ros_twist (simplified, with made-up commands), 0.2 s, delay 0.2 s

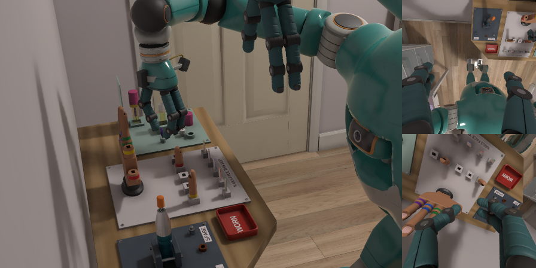R 525 -165 966, 0 7 -100, -53 85 6, 29, tips 0 -24 145, 12 22 146, -12 22 147. L 417 139 1208, 0 0 -100, 0 -100 0, 126, tips 0 75 145, 12 -74 147, -12 -74 147. Base. Camera 668 794 1484, -20 -85 -49, -97 25 -5

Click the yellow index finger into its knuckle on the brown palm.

right_twist: {linear: {x: -0.048, y: 0.035, z: -0.066}, angular: {x: -0.03, y: 0.04, z: 1.45}}
right_gripper: {position: 0.030}
right_thumb: {thumb_x: 0.000, thumb_y: 0.000, thumb_z: 0.000}
right_index: {index_x: 0.000, index_y: 0.000, index_z: 0.000}
right_middle: {middle_x: 0.000, middle_y: 0.000, middle_z: 0.000}
left_twist: {linear: {x: 0.000, y: 0.000, z: 0.000}, angular: {x: 0.00, y: 0.00, z: 0.00}}
left_gripper: {position: 0.126}
left_thumb: {thumb_x: 0.000, thumb_y: 0.000, thumb_z: 0.000}
left_index: {index_x: 0.000, index_y: 0.000, index_z: 0.000}
left_middle: {middle_x: 0.000, middle_y: 0.000, middle_z: 0.000}
cmd_vel: {linear: {x: 0.000, y: 0.000}, angular: {z: 0.00}}
